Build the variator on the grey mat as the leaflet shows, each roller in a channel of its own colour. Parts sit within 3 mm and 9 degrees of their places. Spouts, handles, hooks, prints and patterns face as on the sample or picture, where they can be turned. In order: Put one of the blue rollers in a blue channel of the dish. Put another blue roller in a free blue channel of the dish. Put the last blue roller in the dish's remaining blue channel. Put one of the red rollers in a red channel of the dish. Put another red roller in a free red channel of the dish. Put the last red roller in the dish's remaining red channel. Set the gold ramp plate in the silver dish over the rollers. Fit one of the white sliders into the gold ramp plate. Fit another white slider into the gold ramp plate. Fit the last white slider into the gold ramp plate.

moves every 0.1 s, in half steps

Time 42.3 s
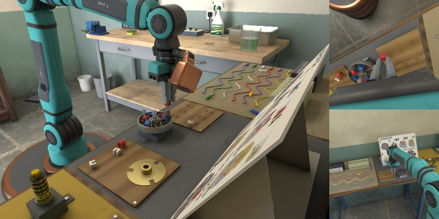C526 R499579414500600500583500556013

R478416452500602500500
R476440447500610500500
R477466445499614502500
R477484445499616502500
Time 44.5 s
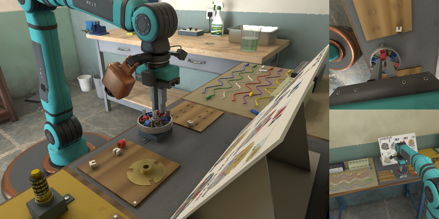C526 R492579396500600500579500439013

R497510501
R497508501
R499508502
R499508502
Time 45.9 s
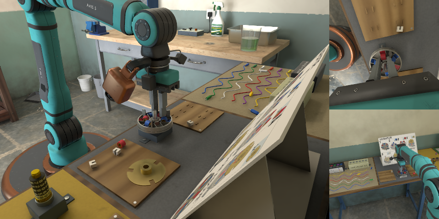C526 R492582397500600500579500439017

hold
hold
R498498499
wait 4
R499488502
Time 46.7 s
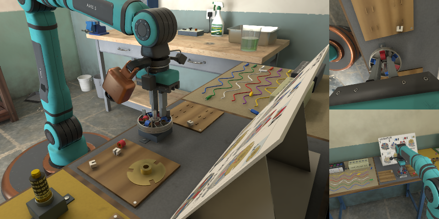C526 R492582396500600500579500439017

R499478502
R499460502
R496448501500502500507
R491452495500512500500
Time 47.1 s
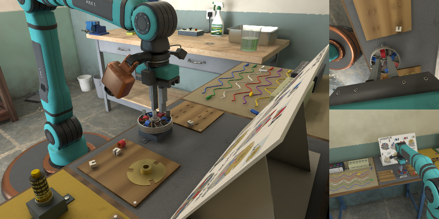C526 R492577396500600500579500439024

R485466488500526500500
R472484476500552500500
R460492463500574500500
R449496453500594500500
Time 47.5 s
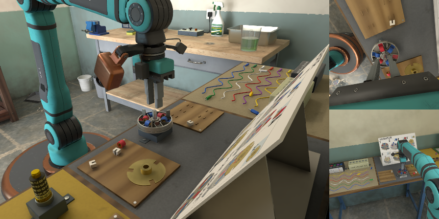C526 R489573393500600500564500423024

R442498446500606500500
R439500443500612500500
R438506440499614502500
R439520443499612502500
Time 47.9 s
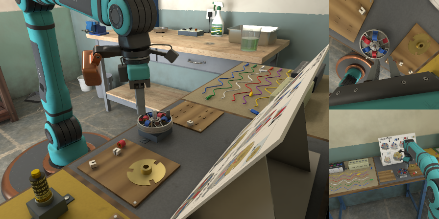C526 R480573384500600500510500401024

R441540444499608502500
R449556453500594500500
R460564463500576500500
R474554478500550500500
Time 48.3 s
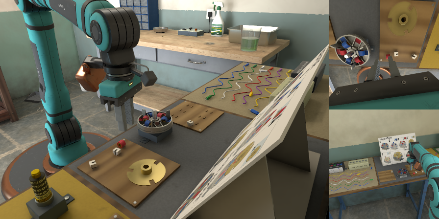C526 R472581376500600500457500410024

R485538488
R493518495500512500500
hold
hold
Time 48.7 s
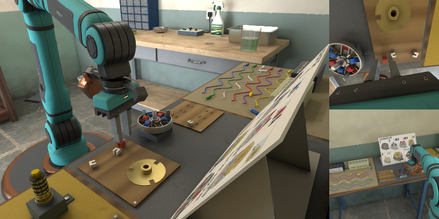C526 R470586374500600500447500415024

hold
R499502504
R497510501
R497516501
R497518501
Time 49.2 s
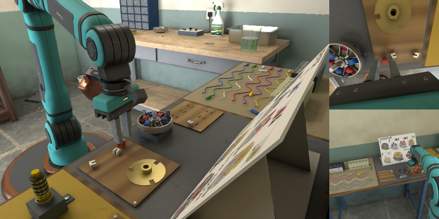C526 R470588374500600500446500416024

R499514502
R499510502
hold
hold
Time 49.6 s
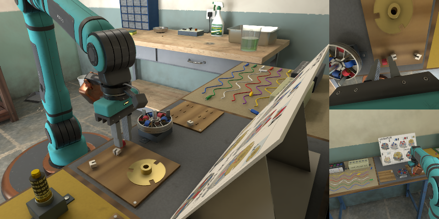C526 R470590374500600500446500416024

hold
R499498504500500500486
hold
hold
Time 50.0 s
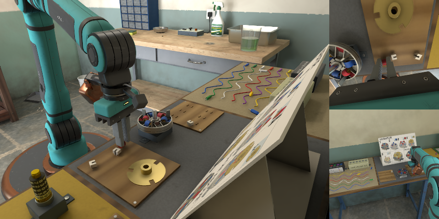C526 R470590374500600500446500416013

R499498502
hold
R499498502500500500496
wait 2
R499492502
R499480502
R501454503498494499500
R504428506498484499500
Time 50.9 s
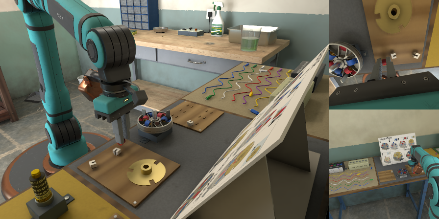C526 R470587374500600500448500415013

R511406510498462499500
R516398514500440500500
R524414517500416500500
R529438521500402500500
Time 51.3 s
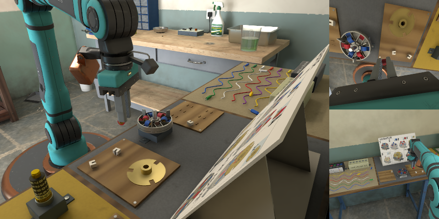C526 R473572376500600500478500402013

R530464523500392500500
R532482524500390500500
R534492524500388500500
R534496524500388500500
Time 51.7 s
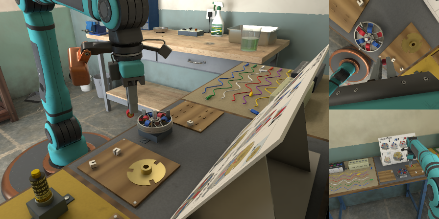C526 R478570380500600500537500407013

R532496524500386500500
R531496526499386497500
R531498526499386497500
R531498526499386497500
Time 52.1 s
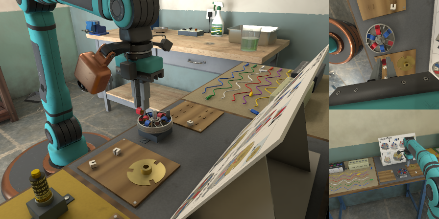C526 R482569383500600500580500440013

R534498524500386500500
R532498524500388500500
R530498523500392500500
R528498522500402500500
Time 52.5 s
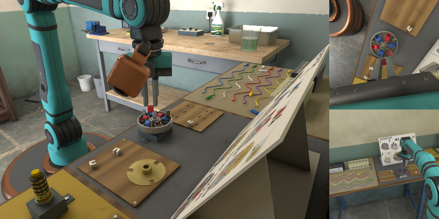C526 R488569387500600500600500504013

R521504518501420498500
R517514512501442498500
R510532508501466498500
R504544506500482500500
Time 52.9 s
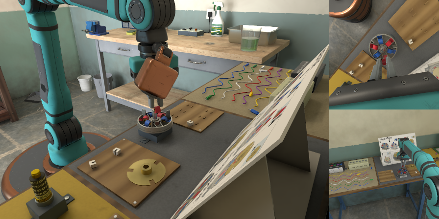C526 R491572388500600500594500535013

R501544503
R499532502
R497518501
hold
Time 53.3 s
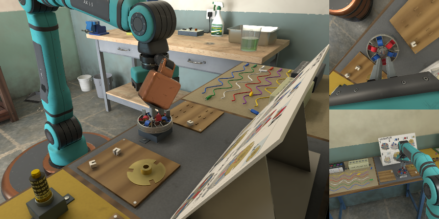C526 R491578389500600500593500537013

hold
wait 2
R499500502
R499504502
R499508502
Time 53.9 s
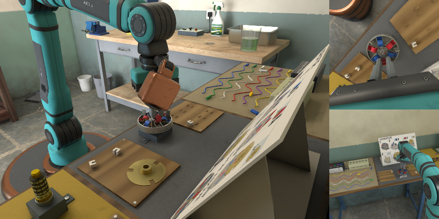C526 R491579389500600500593500537013

R499510502
R499510502
R499510502
R499508502
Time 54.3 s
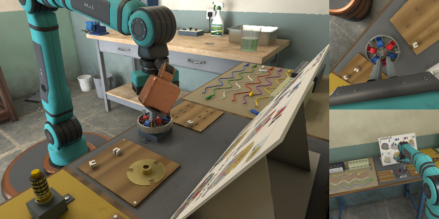C526 R491580389500600500593500537013

R499508502
hold
R497502501
hold
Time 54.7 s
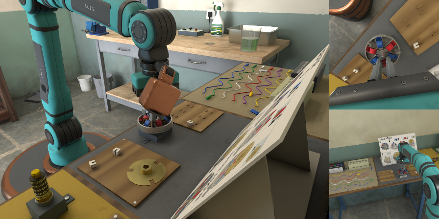C526 R491582389500600500593500537013

hold
hold
R499498502500498500510
R499498502500498500504
hold
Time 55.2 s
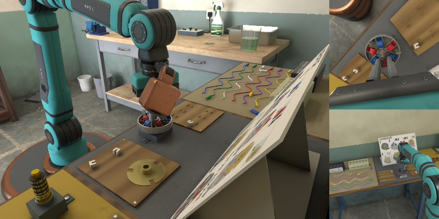C526 R491582389500600500593500537017

hold
hold
hold
hold
R499488502
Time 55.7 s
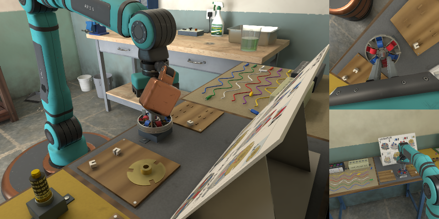C526 R491582389500600500593500538017

R499478502
R500460500
R499448497500502500518
R497452484500504500500
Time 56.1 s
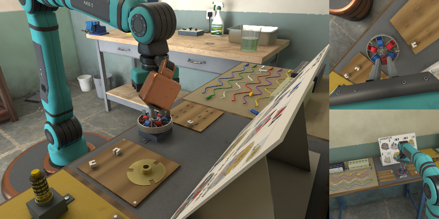C526 R491577388500600500593500537028

R493466466500508500500
R488486430500514500500
R485502397500520500500
R478526368500524500500
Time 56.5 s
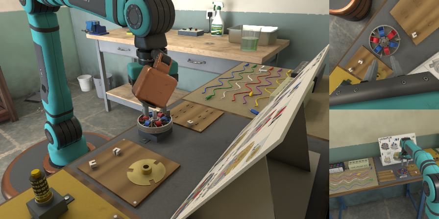C526 R490574380500600500595500532035

R477546352498528499500
R479562359498526499500
R481566379498522499500
R487554415498516499500
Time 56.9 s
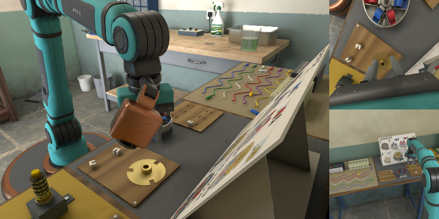C526 R487582358500600501598500518035

R491536448
R495516477
hold
hold
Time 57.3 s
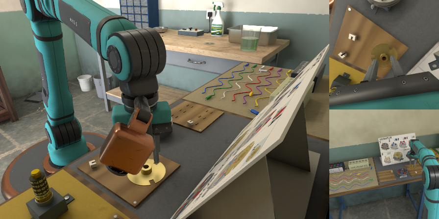C526 R486587351500600500599500514035

hold
hold
R499506502
R499516502
R499524502
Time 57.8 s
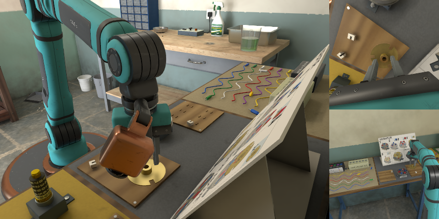C526 R486589351500600500599500514035

R499528502
R499522502
R499516502
hold
